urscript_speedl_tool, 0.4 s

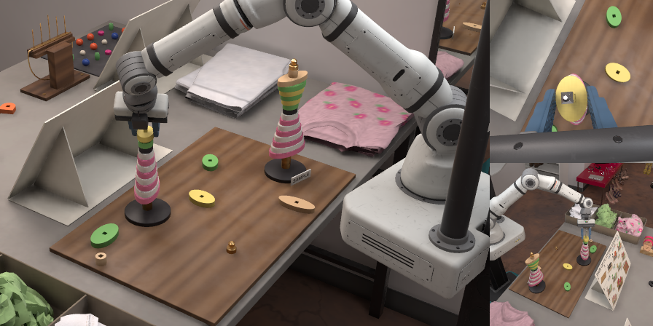R -185 903 1591, 1 87 50, 100 0 -3, 37. Camera 1144, 2 52 85, 100 -4 0

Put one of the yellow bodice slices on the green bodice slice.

speedl(in_tool([-0.002, -0.001, 0.005, 0.00, 0.00, 0.00]), a=5)
rq_move(121)
